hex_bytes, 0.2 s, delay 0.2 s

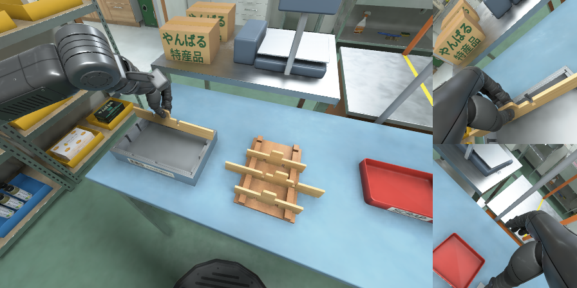R 476 147 173, 0 100 0, 14 0 99, 96, tips 15 -12 123, 21 106 124, 4 106 125, -13 107 122, -28 104 102. L -148 316 369, -1 100 4, -34 4 -94, 2, tips 15 -38 124, 20 -54 126, 4 -55 126, -12 -48 122, -27 -50 109. Base. Camera 450, -2 78 62, 100 2 0

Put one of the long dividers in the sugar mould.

8008008008008008000008008008008008008008008008008008008008008008007EB7FF82D800800800FFF800800800800800800800800800800800800800800800800800800
